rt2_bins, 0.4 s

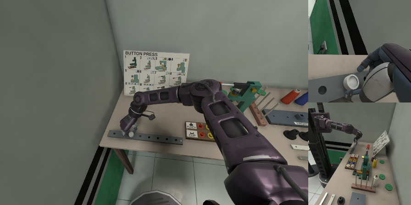R 441 64 37, 0 0 -100, -50 86 0, 24, tips 13 14 105, 13 64 105, 5 36 62, -8 34 55, -18 33 50. Base. Camera 130 -12 602, 66 -9 -75, -14 -99 0

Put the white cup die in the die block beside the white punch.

0 128 128 124 128 128 128 180 128 128 128 128 128 128 128 128 128 128 128 128 128 128 128 128 128 128
